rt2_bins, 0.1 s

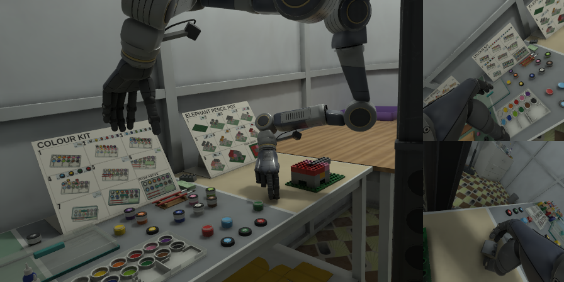R 289 -89 19, -1 0 -100, -35 94 0, 44, tips 15 17 124, 24 76 126, 6 76 125, -10 40 61, -21 40 56. L 363 400 330, 0 0 -100, -95 30 0, 96, tips 15 12 123, 21 -106 124, 4 -106 125, -13 -107 122, -28 -104 102. Base. Camera -95 856 422, 53 -82 -21, -85 -52 -9

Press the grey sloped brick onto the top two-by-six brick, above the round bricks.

0 128 128 137 128 128 128 137 128 128 128 128 128 128 128 128 128 128 128 129 128 128 128 128 128 128 128 128 128 0 128 128 128 128 128 128 128 128 128 128 128 128 128 128 128 128 128 128
